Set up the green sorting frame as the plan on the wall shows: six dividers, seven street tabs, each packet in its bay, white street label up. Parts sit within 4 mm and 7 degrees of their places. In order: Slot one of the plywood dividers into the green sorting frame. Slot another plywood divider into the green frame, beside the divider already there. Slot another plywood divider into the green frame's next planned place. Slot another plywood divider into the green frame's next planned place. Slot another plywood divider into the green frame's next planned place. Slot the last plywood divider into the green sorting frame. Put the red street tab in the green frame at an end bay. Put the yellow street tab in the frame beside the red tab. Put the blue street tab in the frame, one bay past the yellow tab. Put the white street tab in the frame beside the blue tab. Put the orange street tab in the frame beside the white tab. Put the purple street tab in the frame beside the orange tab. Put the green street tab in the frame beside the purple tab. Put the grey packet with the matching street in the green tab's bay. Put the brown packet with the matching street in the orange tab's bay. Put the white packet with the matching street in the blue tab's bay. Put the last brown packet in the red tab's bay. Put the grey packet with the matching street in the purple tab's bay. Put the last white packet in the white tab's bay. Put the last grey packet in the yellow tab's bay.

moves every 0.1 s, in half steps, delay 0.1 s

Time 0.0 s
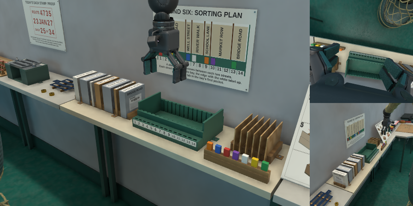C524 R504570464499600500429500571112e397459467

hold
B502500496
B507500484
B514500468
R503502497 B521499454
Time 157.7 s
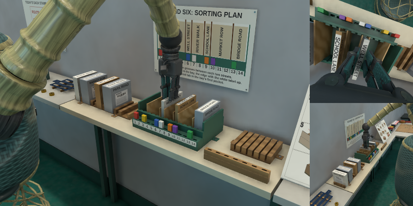C524 R511605519499600500422499563021e483479424

R480476515e488490503
R462486529500500500522e486490519
R442494543e479486539
R427498554e474484552
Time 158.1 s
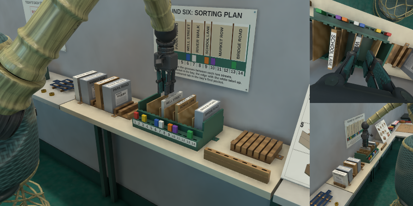C524 R506602523499600500423499563029e481477426

R419500560e471486560
R416500563e469486561
R416500563e467488561
R416500563500500500500e467490561
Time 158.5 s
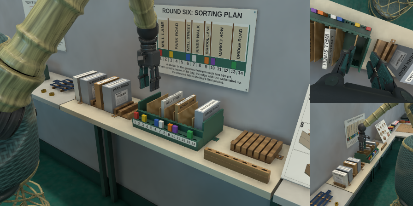C524 R486602538499600499422500563043e472473442

R415498561e466492559
R417498560e464492560
R416500563e463494561
R416500563e463498561
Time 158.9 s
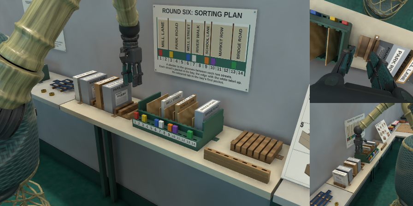C524 R467602551500600499422500563043e463471456

R415500561e460500560
R417500560e459502558
R418500562e459504558
R421500559e460504555
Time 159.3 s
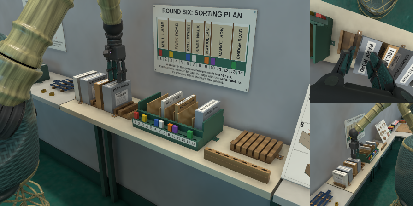C524 R451602563499600499423500563043e456471466

R432502550e465504547
R447502539e471506536
R468504522e485506521
R485506511e496504510
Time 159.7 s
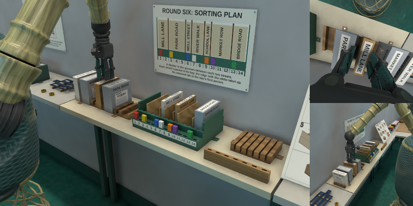C524 R438602573500600499422500563043e448472477

R495504504e500502504
Re501500502
hold
hold
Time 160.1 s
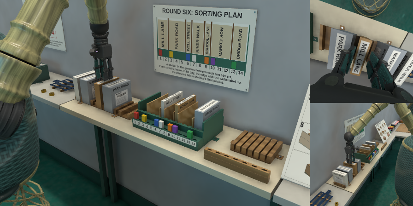C524 R436603574499600499422500563043e447473479

hold
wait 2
R500506500
R500514500
R500522500
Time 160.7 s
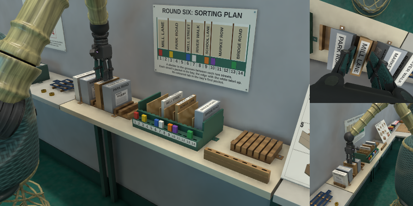C524 R437604574499600499422500563043e447473479

R500526500
R500522500
R498516501
R498508501
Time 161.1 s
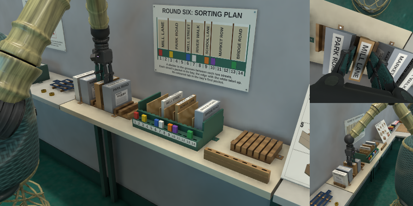C524 R437609574499600499422500563043e447475482

hold
hold
R500498500502500499490
hold
hold
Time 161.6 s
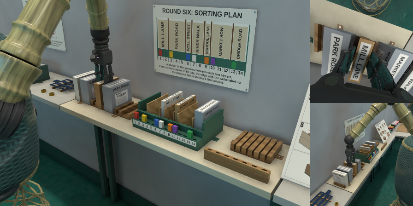C524 R436610574499600500422499563040e447475482

hold
R500498500
R500488500500500500496
R500472500e505494485
R500446500e501484471
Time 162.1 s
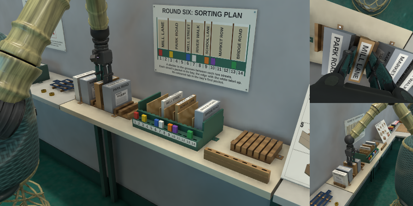C524 R436608574499600500422499563035e447474481

R500422500e497476462
R500402500e494470455
R502394499e493470453
R507404495e497476456
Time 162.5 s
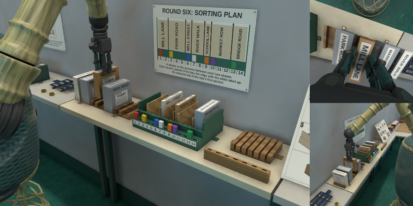C524 R437590574499600500422499563035e446468471

R517416489e501480456
R541442472e516486450
R566462455e531492444
R584482441e541498437
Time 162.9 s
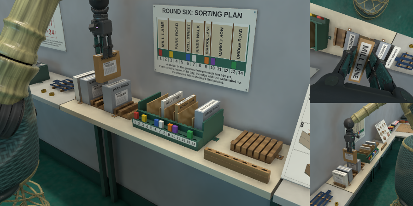C524 R443574570499600500422499563035e449464460

R588494435e543502437
R588500435497500499500e544504439
R591500436e542506439
R592500436e539508438
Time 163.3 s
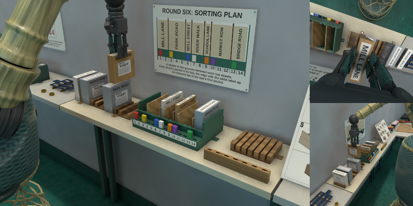C524 R462573556499600500422499563035e459465445

R594500433e539510436
R588504435e536512442
R585514439e536514446
R571532451e533518465
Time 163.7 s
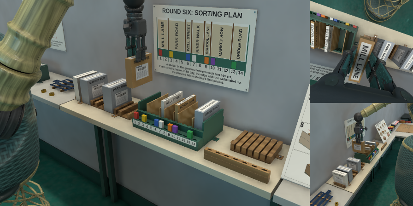C524 R482574542499600500422499563035e468468432

R550544464e527518482
R526542480
R508528494
R500514500
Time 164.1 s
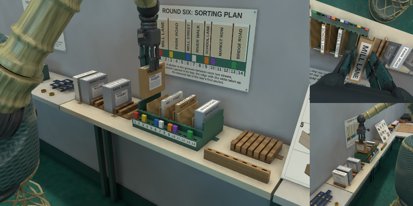C524 R492583535499600499422500563035e473471430

hold
hold
hold
hold
hold
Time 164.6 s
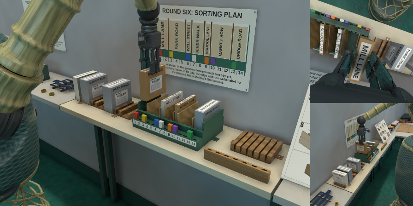C524 R492584535499600499422500563035e473471430

hold
R500500500
R504504498
R504506498501500502500
R502508499
R500510500
